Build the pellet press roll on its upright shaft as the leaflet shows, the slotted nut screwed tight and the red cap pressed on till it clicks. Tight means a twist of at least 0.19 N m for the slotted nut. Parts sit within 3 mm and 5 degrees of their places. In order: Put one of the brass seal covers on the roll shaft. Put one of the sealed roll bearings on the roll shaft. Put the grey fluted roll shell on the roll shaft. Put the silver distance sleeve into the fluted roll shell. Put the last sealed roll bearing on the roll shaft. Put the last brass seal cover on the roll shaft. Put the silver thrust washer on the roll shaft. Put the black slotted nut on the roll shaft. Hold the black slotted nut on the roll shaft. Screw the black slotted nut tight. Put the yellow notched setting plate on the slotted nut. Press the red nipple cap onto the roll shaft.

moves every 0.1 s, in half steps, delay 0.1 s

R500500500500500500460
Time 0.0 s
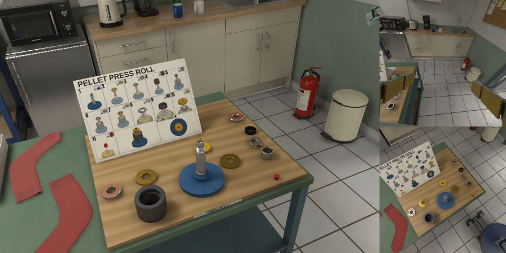C535 R645564470483562576598502520176e654408349

R486508497497496499460
R465522492496488498460
R443538488493480497460
R424552484491474497460
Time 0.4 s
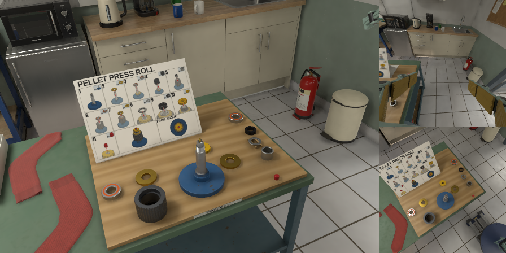C535 R641567469480564574597501525153e653408351

R410558482488468496460
R405560478488466496466
R408560479489464498500
R408560479489464498500
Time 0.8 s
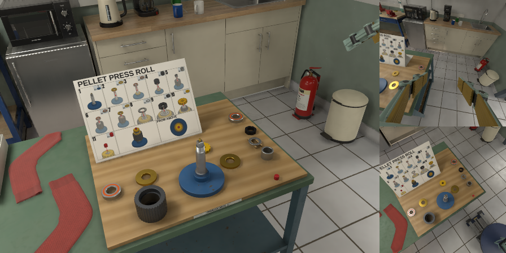C535 R622579465468570564589500545098e650412360

R406562480489462498500
R405562478489462498500
R405562478491462497500
R406562480491462497500
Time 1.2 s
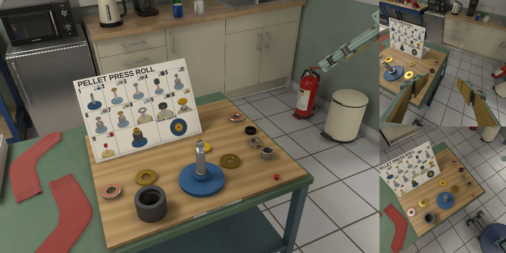C535 R603592461456575549575501566098e644418373

R408560479491462497500
R409560477492462496500
R408560479494462495500
R406560480495462496500
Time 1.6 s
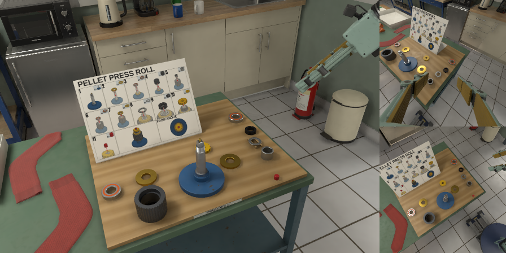C535 R584604456449580532556502583098e635425385

R407560481495462496500
R408560479497462495500
R405560478497462495500
R408560479499462496500
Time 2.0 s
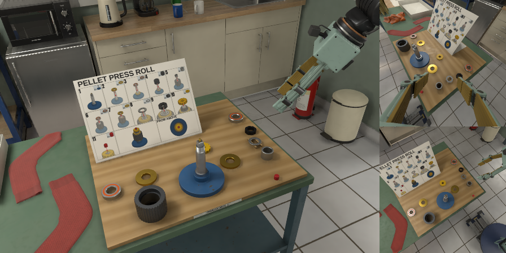C535 R564617452447583516532503595098e622435396

R409560480501462494500
R409560480501462494500
R409560480501462494500
R410562482503462493500
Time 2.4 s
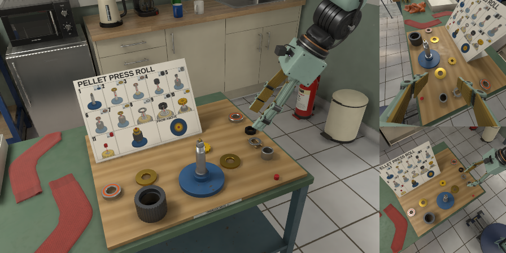C535 R545630448449586501505502600098e607446404

R414564481504468495500
R420566482505476497500
R435566487503484498500
R454560490
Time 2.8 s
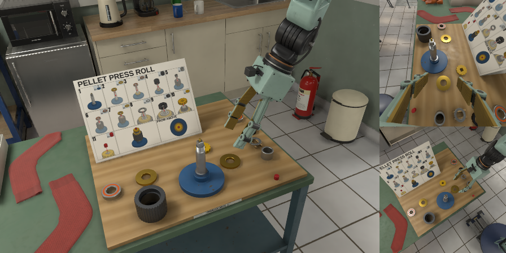C535 R528644444454589491483501598098e591459409

R475548495
R490534500
R498520501
R501510502
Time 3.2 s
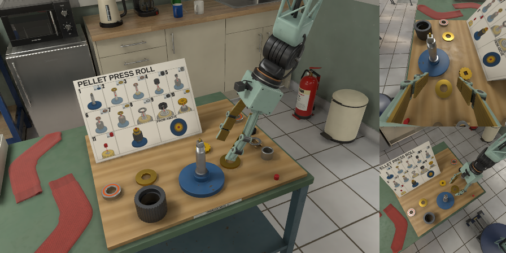C535 R523653443455589491481501598098e583468413

hold
hold
R501502502
R511514512
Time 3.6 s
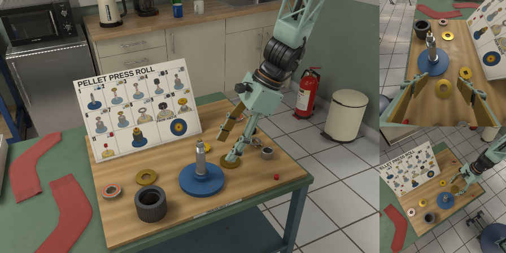C535 R523654443454588491481500598098e583469414

R520530522
R518550519
R506558508
R500550500
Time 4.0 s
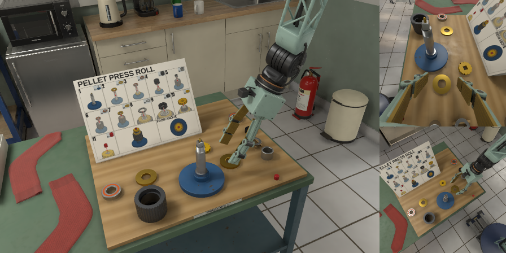C535 R526661446454588491481501598098e584474418

R500532500501502502460
R502516499501502502460
R500508500502500499460
R498502501502500499460
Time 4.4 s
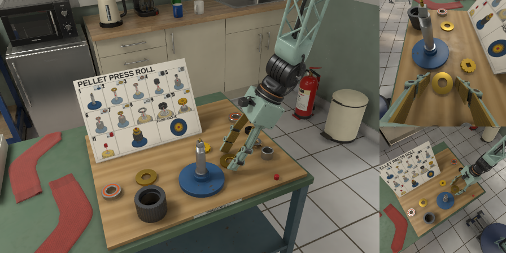C535 R526668446453588491482500598078e582480422

R500500500500500500460
R500500500500500500490
R500500500500500500490
R500500500500500500490
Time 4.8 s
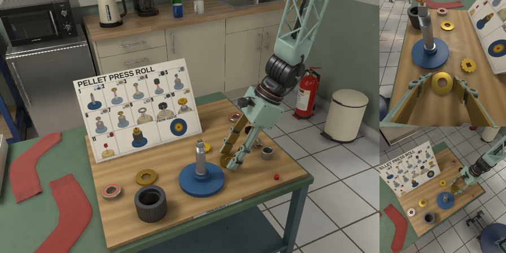C535 R526668446454588491481500598071e582481422

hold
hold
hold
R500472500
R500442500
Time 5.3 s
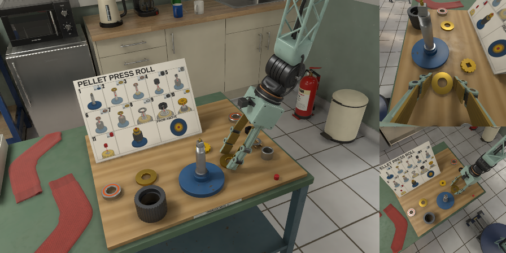C535 R526668446454588491481500598071e582481422

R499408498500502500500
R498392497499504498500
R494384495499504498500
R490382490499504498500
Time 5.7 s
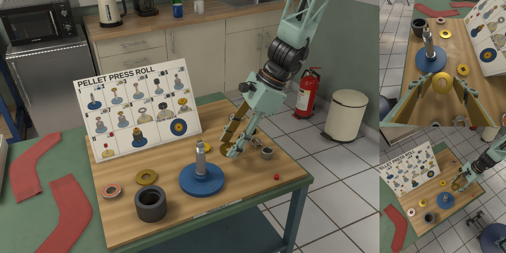C535 R526651446453588493484499599071e586467414

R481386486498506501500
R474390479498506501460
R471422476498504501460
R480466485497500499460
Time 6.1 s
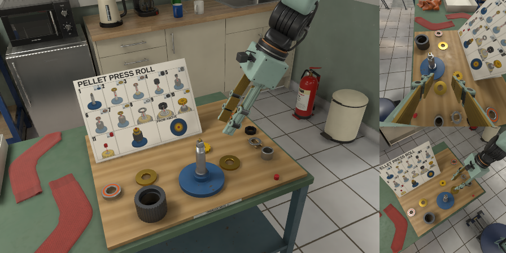C535 R523627443453588495488499599061e590449399

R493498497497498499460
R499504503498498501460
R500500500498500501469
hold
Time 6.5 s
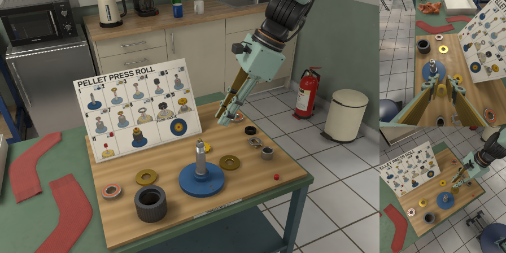C535 R520623442454589495488500599017e589446395

hold
R504522502500498500540
R511546505500496500540
R516574509500494500540
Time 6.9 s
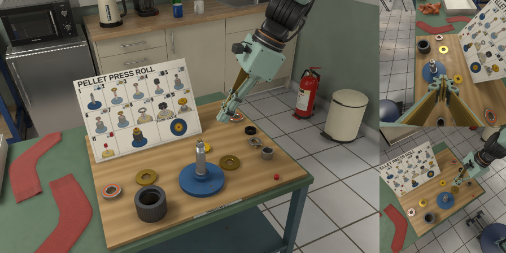C535 R520624441454589494488500599000e589447396

R520588511501494502540
R521596510501494502540
R517592508500496500540
R512576504500498500540
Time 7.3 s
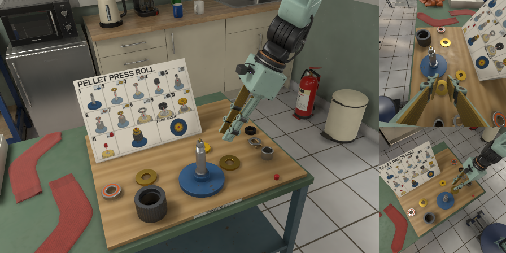C535 R524642443454588492484500599037e587459408

R509562503502500499540
R507544503503502501533
R501528502
R500516500
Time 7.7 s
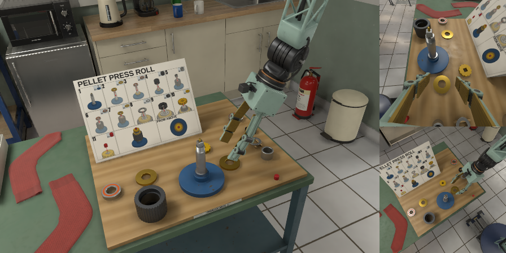C535 R526655444453588491482501598094e585470416

hold
hold
hold
hold
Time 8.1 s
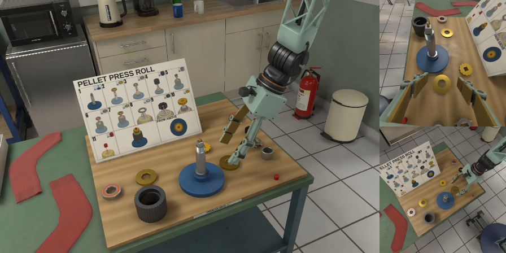C535 R526657444453588492483500599098e584471417

R497516499
R497532499
R497544499
R500540500
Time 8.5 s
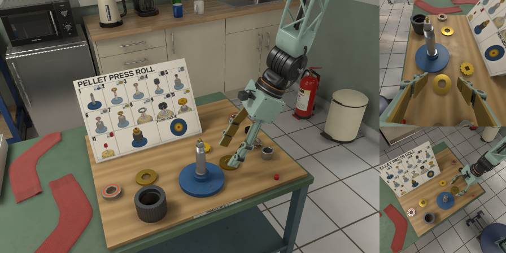C535 R525662444454588492483500599098e583474418

R500528500
R500518500500500500460
R500510500502500499460
R499504503502500499460
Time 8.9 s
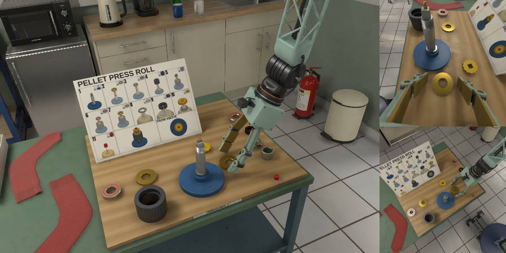C535 R526667444454588491483500598098e581479421

R498502501500500500460
R500500500500500500460
R500500500500500500460
R500500500500500500490
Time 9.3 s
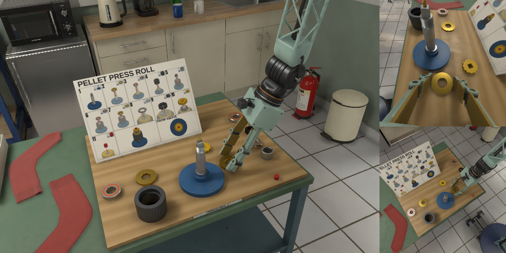C535 R525668444454588492483500598071e581480421

R500500500500500500490
R500500500500500500490
hold
hold
R500474500
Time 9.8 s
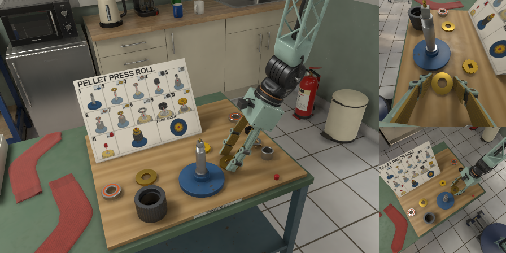C535 R525668444454588492483500598071e581480421

R500444500
R500410500499502498500
R498394497499504498500
R495386493499504498500
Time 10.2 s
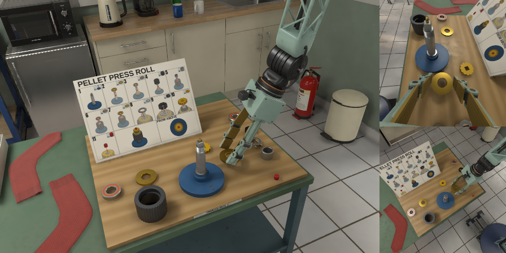C535 R525657444453588493484500599071e583471416

R490384490500504500500
R482386488498504501500
R475390481498504501500
R460402470497504499500
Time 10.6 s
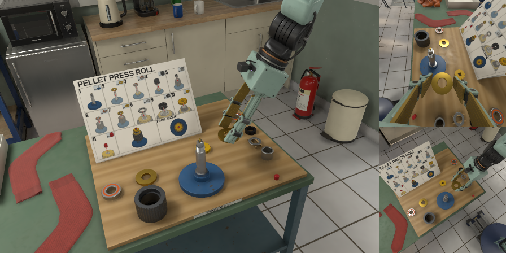C535 R523634443453588495488499599071e588453402

R443418456497504499500
R425452444498504501500
R419482439501504502500
R427510446
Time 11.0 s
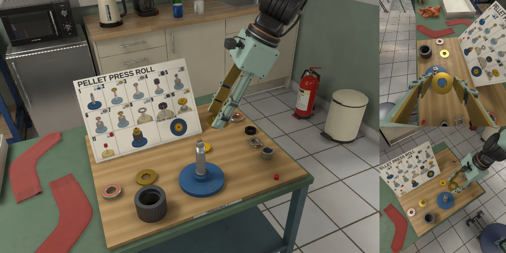C535 R513617434454589496491500600071e586441388

R446520460499502503500
R472524480
R491524494
R500516500
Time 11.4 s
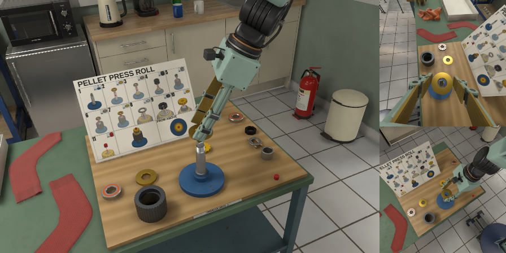C535 R501621426454589497493499600071e577443383

R503508501
hold
hold
hold
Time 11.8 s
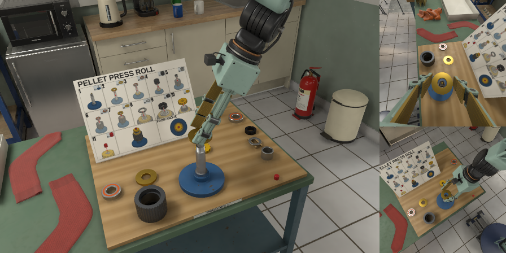C535 R501623426453588497493500600071e576445385

R500512500
R498528501
R498546501
R500552500
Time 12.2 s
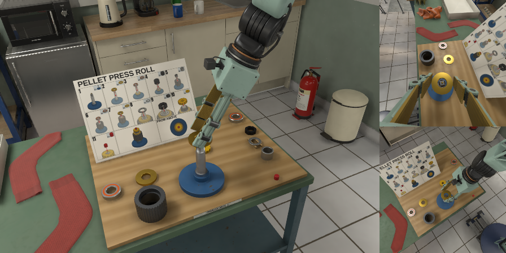C535 R501627426453588497493500600071e575447386

R500544500
R500534500
R502526499
R502530499
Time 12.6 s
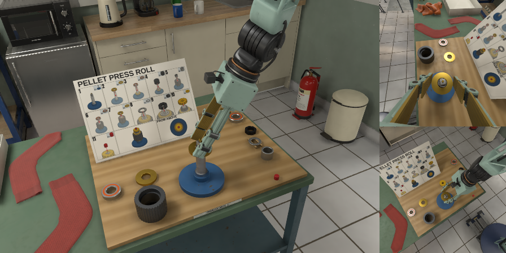C535 R500636426453588497493500600071e571453391

R500548500
R500566500
R500572500
R503562501
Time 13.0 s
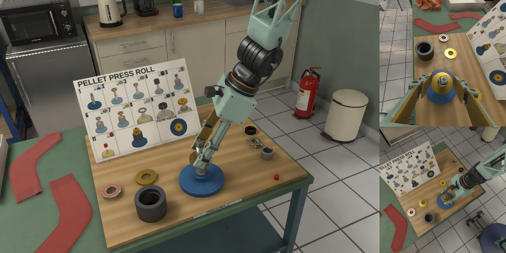C535 R500647426453588496493500600071e567461396

R503542501
R500530500502500499523
R500514500
R500506500
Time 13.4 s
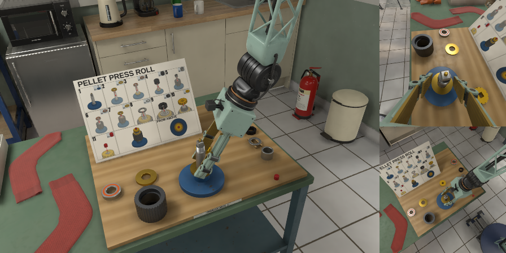C535 R501656426453588497493500600071e563469401

hold
hold
hold
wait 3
R500476500
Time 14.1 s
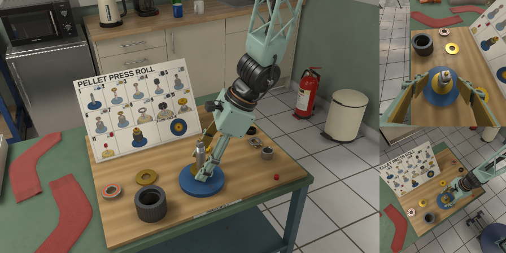C535 R501657426453588497493500600094e563469401

R500448500
R502416499498502501500
R497402499498502501494
R486396497
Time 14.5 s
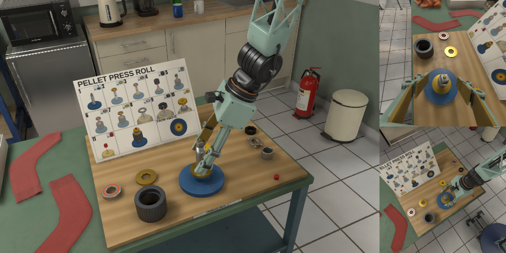C535 R501647426453588497493500600094e567462396

R467402494498500501500
R436438488
R409476485498500501500
R394512483499502503500
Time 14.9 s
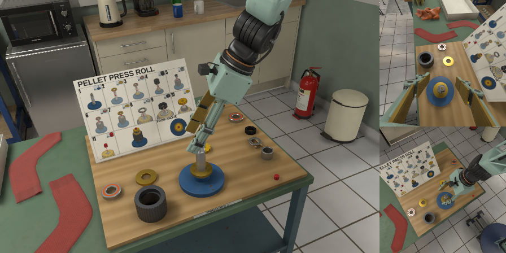C535 R494628425452588497494500600088e571449386

R392526484
R395530485
R392532484501502504500
R392534484502502506500
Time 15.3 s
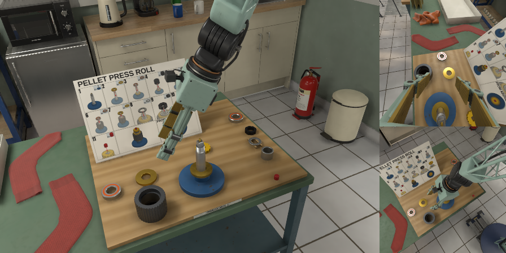C535 R472632421452588497495501600088e557457382

R393534486
R393536486502502506500
R395536485
R399540484502502506500
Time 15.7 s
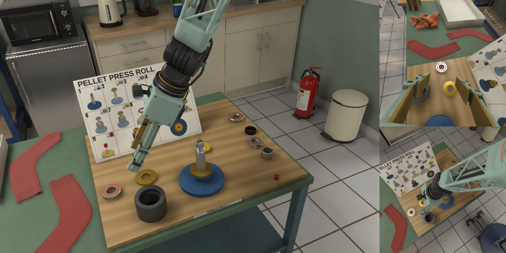C535 R451640418451587497496501600088e544468380

R408546486502502506500
R428550491
R449548494
R474538498
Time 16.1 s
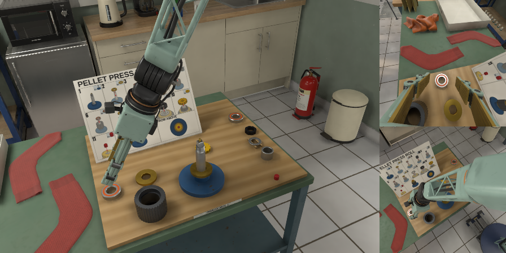C535 R433649415451587498497501600088e532480377

R491528501
R497514502
R498506501
R500504500
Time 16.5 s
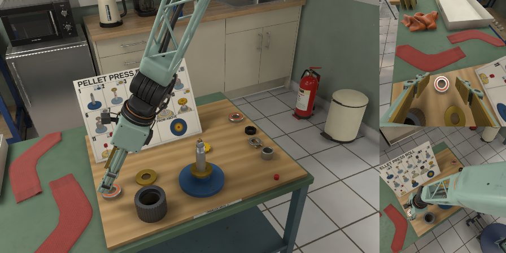C535 R429655415449586498497500600088e529486378

hold
hold
hold
R500518500
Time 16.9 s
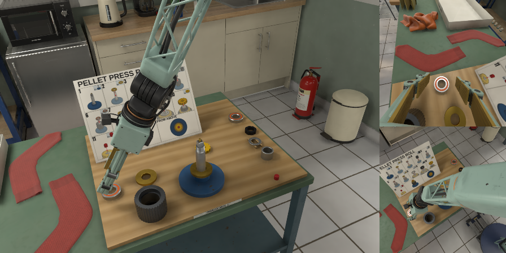C535 R429656415449586499497500600088e529486378

R500536500
R497548499
R498542501
R500532500
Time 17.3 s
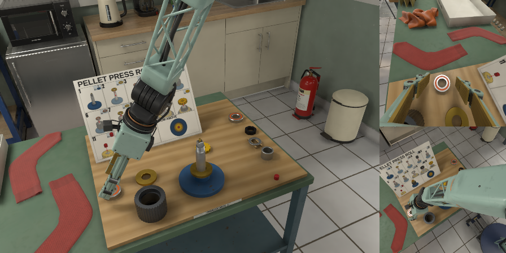C535 R429662415449586498497500600088e527491379

R498524501500500500460
R500510500500500500460
R500504500500500500460
R500502500501500502460
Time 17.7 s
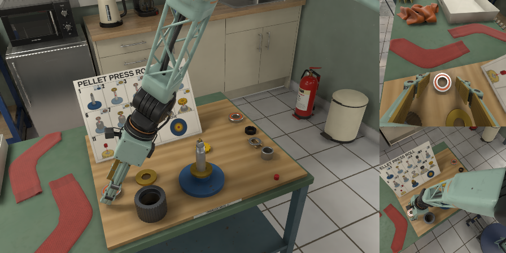C535 R429667415449586498497500600083e525495381

R500502500500500500460
R500502500500500500490
R500502500500500500490
R500502500500500500490
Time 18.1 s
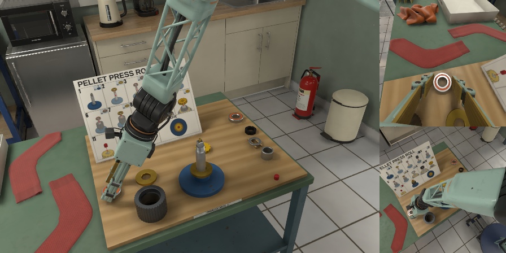C535 R429667415449586498497500600061e525495381

hold
hold
hold
R500476500
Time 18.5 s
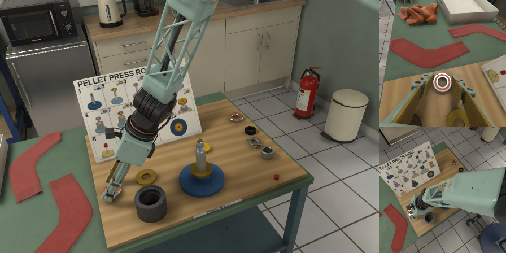C535 R429667415449586498497500600061e525495381

R500446500
R504410499
R510392500
R518388502
